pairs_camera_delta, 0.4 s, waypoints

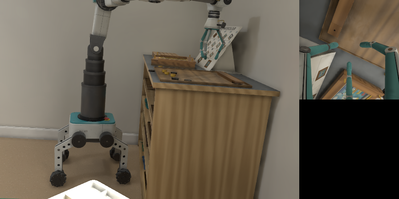R 315 -230 1599, -9 97 24, -100 -9 -3, 68, tips 0 -41 199, 35 20 200, -35 20 199. Base. Camera 1016, 8 -97 -23

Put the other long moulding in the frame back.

position x=+66 y=+57 z=-141 rotation rx=-0.4 ry=-2.8 rz=-1.0 grip=+1 thumb thumb_x=+0 thumb_y=-1 thumb_z=+0 index index_x=+0 index_y=+0 index_z=+0 middle middle_x=+0 middle_y=+0 middle_z=+0 | base forward=+0 left=+0 turn_left=+0.0
